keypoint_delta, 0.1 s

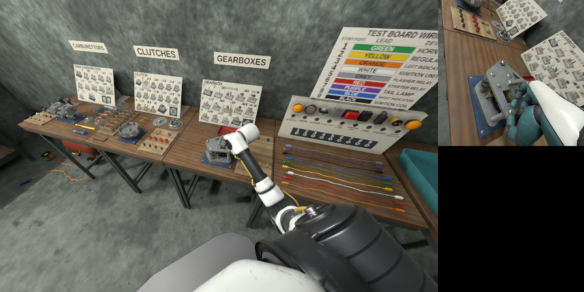R 54 578 522, 0 100 0, -45 -1 89, 4, tips 15 33 107, 18 61 109, 7 45 63, -10 43 56, -22 42 51. Base. Head -29 46. Camera 688, 0 72 69, 100 0 0

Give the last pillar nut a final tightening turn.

R501501501498499503501500494t506523484i506475480m500500501r500500500l500500500 B500500500
